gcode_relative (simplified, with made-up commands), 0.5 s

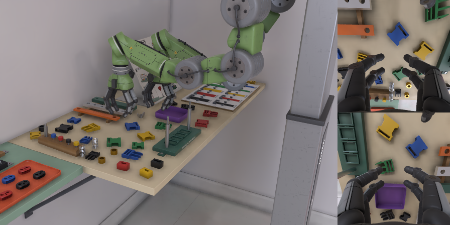R 455 5 89, 0 11 -99, 100 3 0, 47, tips 18 -31 147, 18 31 147, -18 31 147, -18 -31 147. L 541 140 91, 0 0 -100, -100 1 0, 42, tips 18 29 147, 18 -29 147, -18 -29 147, -18 28 147. Base. Camera -239 1339 657, 40 -84 -37, -89 -45 4

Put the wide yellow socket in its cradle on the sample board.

T1 G91 G1 X-0.2 Y1.2 Z-0.6 A-0.1 B0.0 C0.0 S47.0
T2 G91 G1 X0.0 Y0.5 Z0.0 A0.0 B0.0 C0.0 S42.1
M100 (base) 82.8 26.3 9.2
